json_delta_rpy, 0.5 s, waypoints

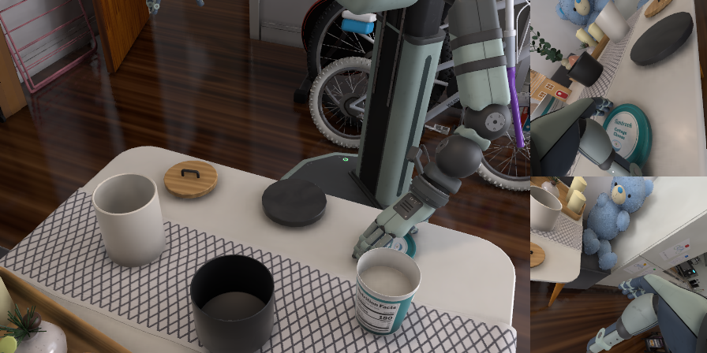R 541 73 268, 0 0 -100, 100 0 0, 81, tips 13 -10 103, 18 89 104, 3 90 105, -11 90 102. L 327 619 2, 2 -4 -100, -99 -16 -2, 81, tips 13 25 94, 18 -104 95, 3 -104 96, -11 -105 93. Camera 755 1129 683, -28 -72 -64, -93 36 0

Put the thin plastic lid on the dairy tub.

{"right": {"position": {"x": -0.1, "y": -0.1, "z": 0.4}}, "left": {"position": {"x": -0.6, "y": -0.7, "z": 3.3}, "thumb": {"thumb_x": -0.1, "thumb_y": -4.3, "thumb_z": 3.1}, "index": {"index_x": 0.0, "index_y": 6.0, "index_z": 4.0}, "middle": {"middle_x": 0.0, "middle_y": 5.1, "middle_z": 4.1}, "ring": {"ring_x": 0.0, "ring_y": 5.0, "ring_z": 4.0}}}
